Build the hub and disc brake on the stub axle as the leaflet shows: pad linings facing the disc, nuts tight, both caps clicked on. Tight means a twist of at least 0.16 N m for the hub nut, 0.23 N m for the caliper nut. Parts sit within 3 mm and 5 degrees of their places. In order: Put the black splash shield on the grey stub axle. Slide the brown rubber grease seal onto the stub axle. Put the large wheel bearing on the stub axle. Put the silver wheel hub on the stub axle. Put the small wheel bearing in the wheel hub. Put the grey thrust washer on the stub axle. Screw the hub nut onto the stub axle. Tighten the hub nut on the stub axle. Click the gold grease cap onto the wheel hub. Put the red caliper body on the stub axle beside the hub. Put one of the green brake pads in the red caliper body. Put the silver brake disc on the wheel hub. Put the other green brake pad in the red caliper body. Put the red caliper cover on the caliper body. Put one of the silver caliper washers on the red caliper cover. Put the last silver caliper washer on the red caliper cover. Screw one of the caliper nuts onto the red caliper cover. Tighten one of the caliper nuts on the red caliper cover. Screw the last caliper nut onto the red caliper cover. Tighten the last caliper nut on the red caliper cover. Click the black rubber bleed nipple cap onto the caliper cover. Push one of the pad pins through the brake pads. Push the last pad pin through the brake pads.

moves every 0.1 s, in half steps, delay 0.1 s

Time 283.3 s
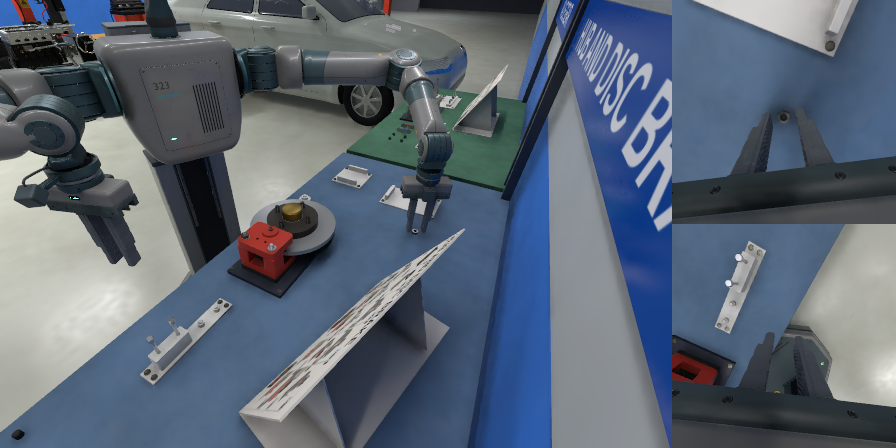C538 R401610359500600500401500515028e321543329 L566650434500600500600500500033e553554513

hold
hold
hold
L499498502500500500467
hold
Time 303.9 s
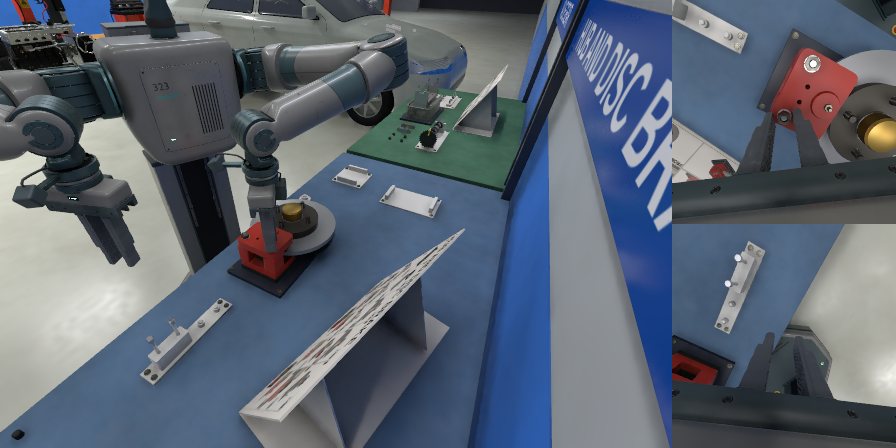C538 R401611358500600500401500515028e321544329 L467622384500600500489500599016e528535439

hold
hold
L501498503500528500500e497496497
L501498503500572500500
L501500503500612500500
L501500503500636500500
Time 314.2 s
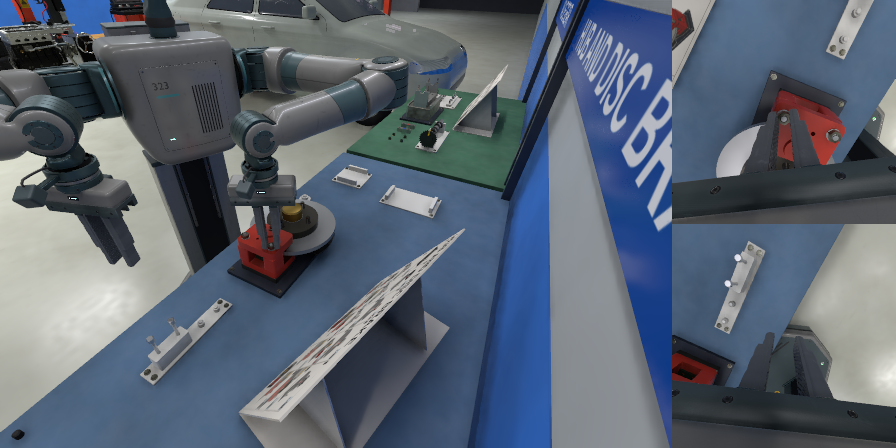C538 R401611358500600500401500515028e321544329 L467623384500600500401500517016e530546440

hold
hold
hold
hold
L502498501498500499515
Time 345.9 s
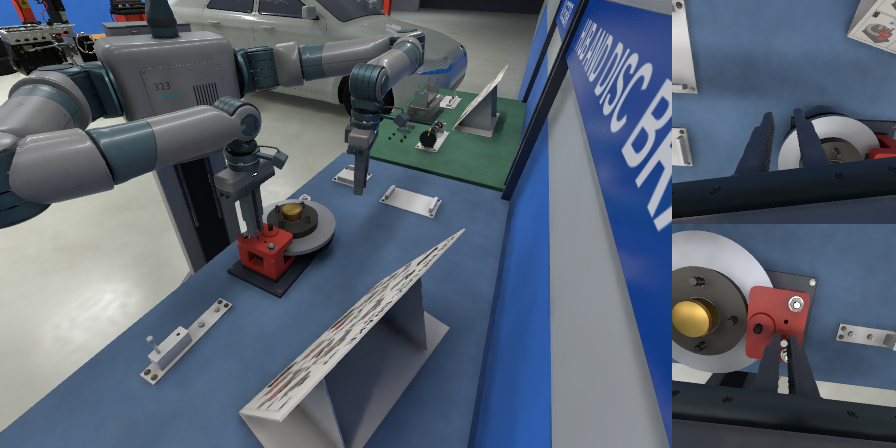C538 R456621393499600500452500412011e396552333 L520610427500600500470499405028e553539506

hold
hold
hold
R498500499500500500515
R498500499500500500511
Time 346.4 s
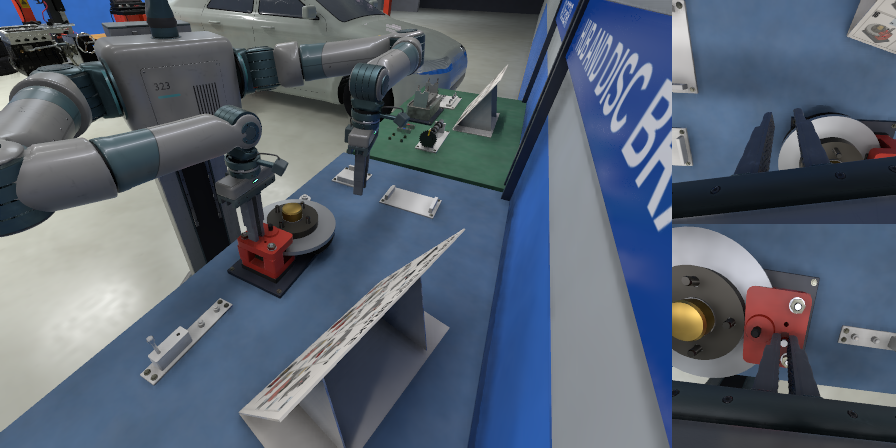C538 R456623393500600500452500412019e396553333 L520610427500600500470499405028e553539506

hold
hold
R497496501e500494500
R496478499500502500500e496478499
R494454494500506500500e490464497
R481430473500512500500
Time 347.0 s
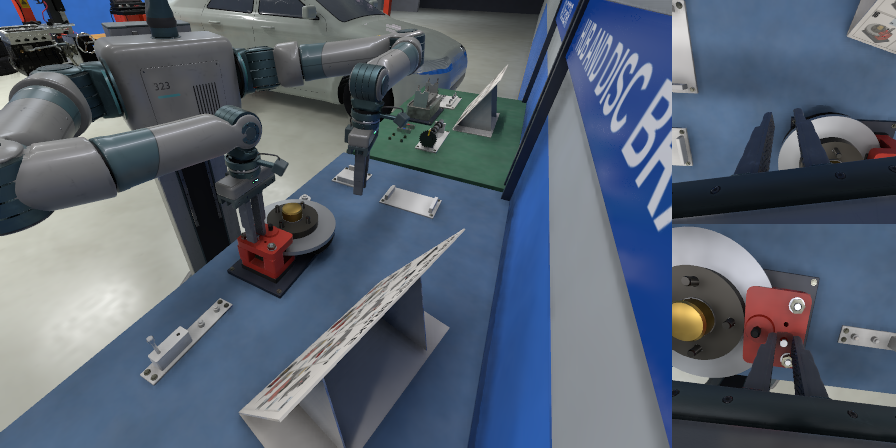C538 R456622392500600500452500412022e395550333 L520611427500600500470500405028e553539506

R466420447500522500500
R449432415500530500500
R436454390500538500506
R426478374500544500500
R424496369500548500500
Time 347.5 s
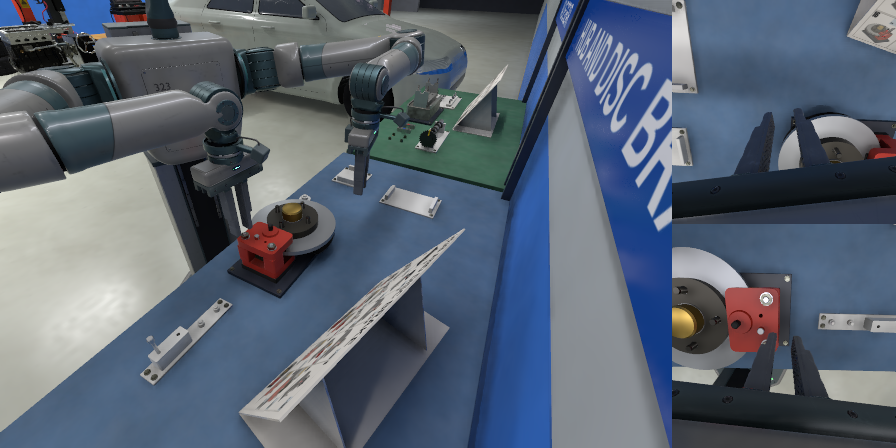C538 R449610379500600500437500422028e378544328 L520610427500600500470499405028e553539506

R422508369500550500500
R422516369500550500500e367512483
R422518369498548499500e375516490
R422520369498548499500e384516497
R424524374497544501500e395522501
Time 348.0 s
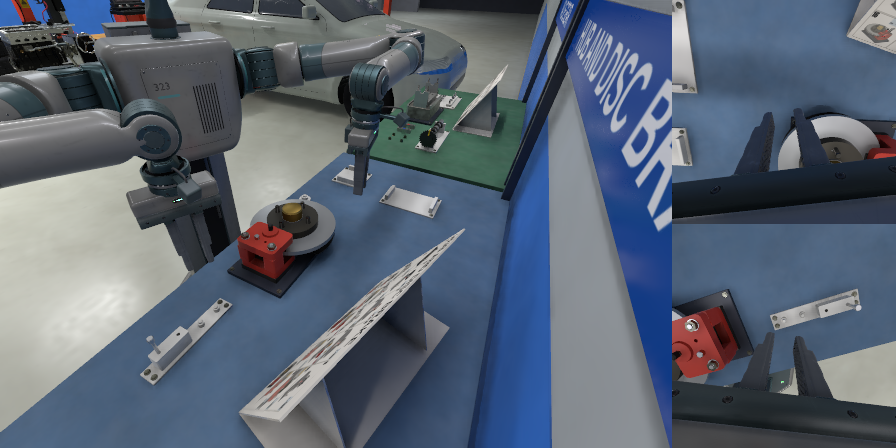C538 R434612353501600501415501447028e351546324 L520610427500600500470499405028e553539506

R429526379497540501500e406520504
R439528395497532501500e425516506
R447528414500526500500
R462530442500516500500
R475530465498510499500
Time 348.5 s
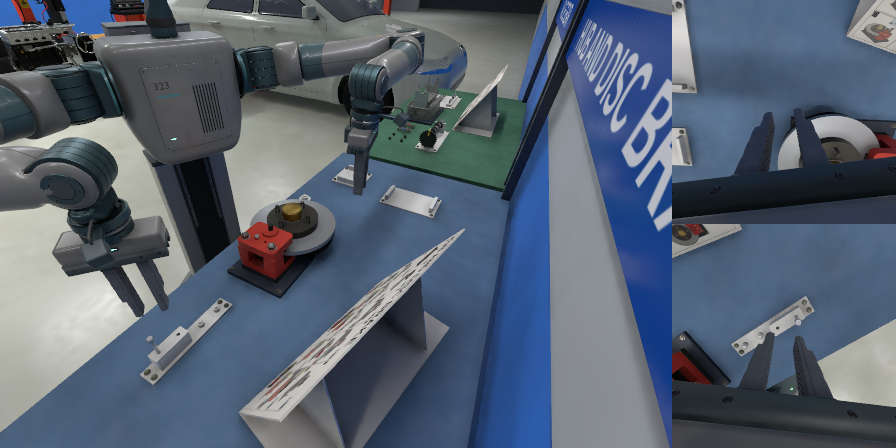C538 R421617332500600501405501469028e335550326 L520610427500600500470500405028e553539506

R488522484
hold
hold
hold
hold
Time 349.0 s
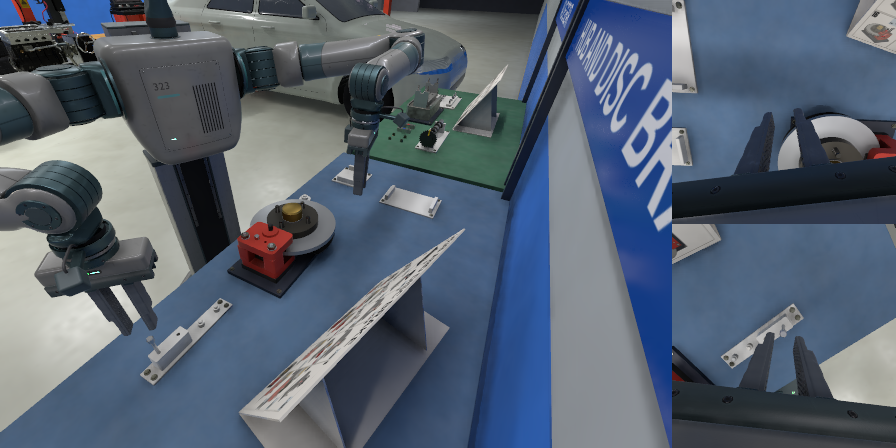C538 R419621329500600500404500471028e334551326 L520610427500600500470500405028e553539506

hold
hold
R501498503
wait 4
R499514502
R499530502
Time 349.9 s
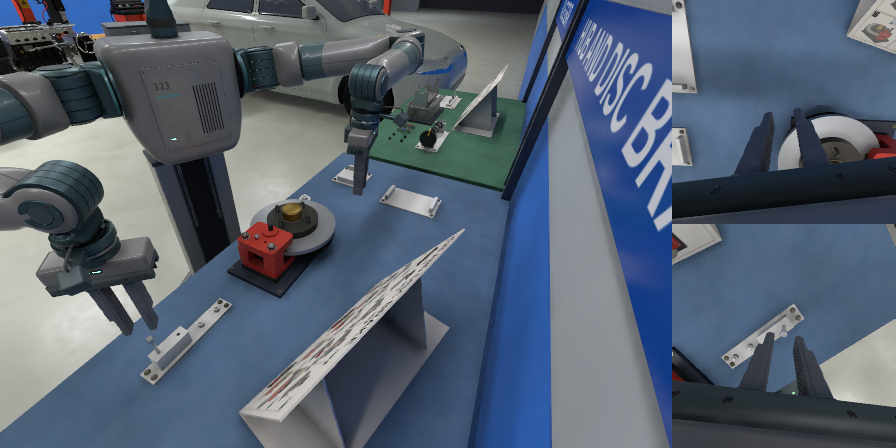C538 R419621329500600500404500471028e334551326 L520610427500600500470500405028e553539506

R499544502
R499548502
R499540502
R499532502500500500500
hold
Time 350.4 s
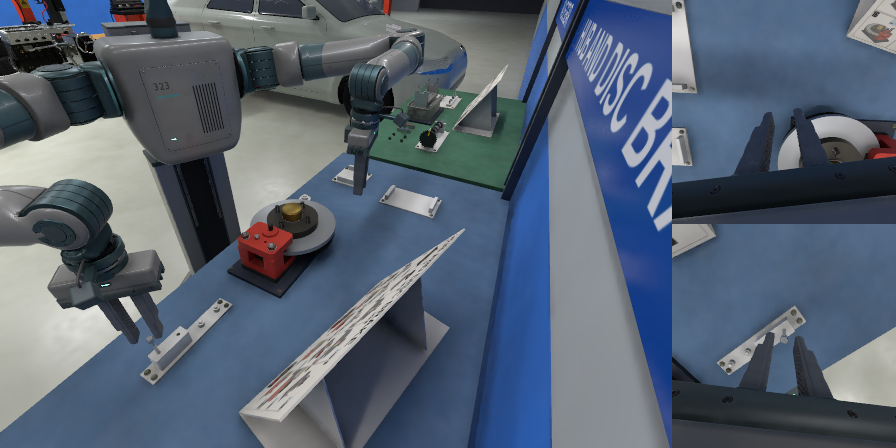C538 R419629329500600500404500471028e334556326 L520610427500600500470500405028e553539506

hold
hold
hold
R497500501500500500473
hold
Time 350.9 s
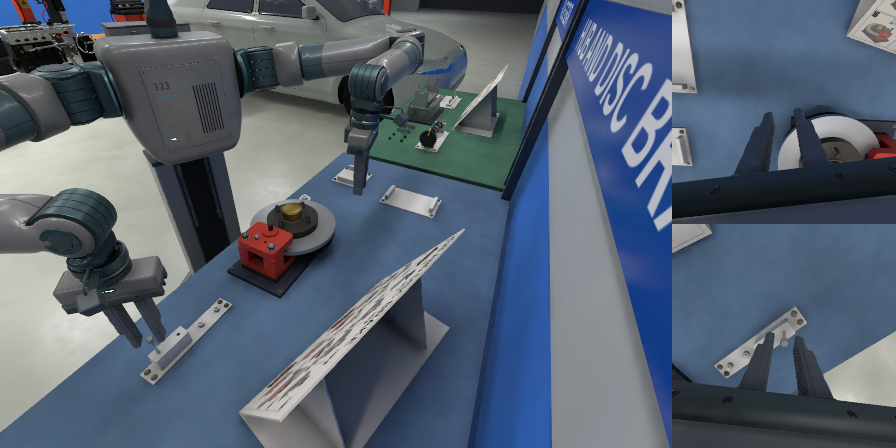C538 R419631329500600500404500471025e334556326 L520610427500600500470500405028e553539506

hold
hold
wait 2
R499478502
R499454502
R501418503500498500500
